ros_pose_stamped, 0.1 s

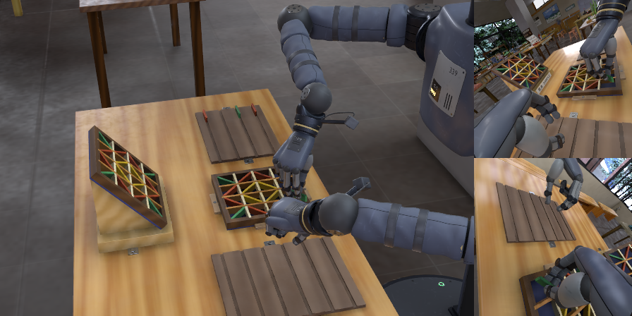R 468 14 56, 2 1 -100, 72 70 2, 1, tips 15 39 124, 23 55 125, 6 54 126, -10 43 55, -22 42 51. L 541 204 92, -1 -34 -94, -58 77 -27, 24, tips 15 -27 124, 24 -66 125, 6 -66 126, -10 -40 66, -21 -39 60. Base. Camera 832 1222 929, -16 -84 -53, -98 20 -3
right_pose: {position: {x: 0.4684, y: 0.0137, z: 0.0563}, orientation: {x: 0.388, y: 0.921, z: 0.006, w: 0.006}}
right_gripper: {position: 0.0008}
right_thumb: {thumb_x: 0.0148, thumb_y: 0.0386, thumb_z: 0.1244}
right_index: {index_x: 0.0231, index_y: 0.0546, index_z: 0.1253}
right_middle: {middle_x: 0.0058, middle_y: 0.0542, middle_z: 0.1257}
right_ring: {ring_x: -0.0102, ring_y: 0.0427, ring_z: 0.0555}
right_little: {little_x: -0.0220, little_y: 0.0419, little_z: 0.0506}
left_pose: {position: {x: 0.5415, y: 0.2035, z: 0.0922}, orientation: {x: 0.297, y: -0.939, z: 0.163, w: 0.055}}
left_gripper: {position: 0.0238}
left_thumb: {thumb_x: 0.0151, thumb_y: -0.0272, thumb_z: 0.1243}
left_index: {index_x: 0.0238, index_y: -0.0660, index_z: 0.1250}
left_middle: {middle_x: 0.0065, middle_y: -0.0661, middle_z: 0.1257}
left_ring: {ring_x: -0.0097, ring_y: -0.0400, ring_z: 0.0657}
left_little: {little_x: -0.0214, little_y: -0.0392, little_z: 0.0597}
base: {forward: 0.0000, left: 0.0000, turn_left: 0.000}

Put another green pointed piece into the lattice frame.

right_pose: {position: {x: 0.4686, y: 0.0139, z: 0.0471}, orientation: {x: 0.389, y: 0.921, z: 0.009, w: 0.006}}
right_gripper: {position: 0.0000}
right_thumb: {thumb_x: 0.0159, thumb_y: 0.0558, thumb_z: 0.1183}
right_index: {index_x: 0.0218, index_y: 0.0471, index_z: 0.1226}
right_middle: {middle_x: 0.0053, middle_y: 0.0446, middle_z: 0.1208}
right_ring: {ring_x: -0.0106, ring_y: 0.0422, ring_z: 0.0558}
right_little: {little_x: -0.0216, little_y: 0.0419, little_z: 0.0505}
left_pose: {position: {x: 0.5411, y: 0.2028, z: 0.0928}, orientation: {x: 0.298, y: -0.939, z: 0.162, w: 0.055}}
left_gripper: {position: 0.0237}
left_thumb: {thumb_x: 0.0150, thumb_y: -0.0277, thumb_z: 0.1242}
left_index: {index_x: 0.0238, index_y: -0.0661, index_z: 0.1250}
left_middle: {middle_x: 0.0065, middle_y: -0.0659, middle_z: 0.1258}
left_ring: {ring_x: -0.0097, ring_y: -0.0399, ring_z: 0.0657}
left_little: {little_x: -0.0212, little_y: -0.0393, little_z: 0.0598}
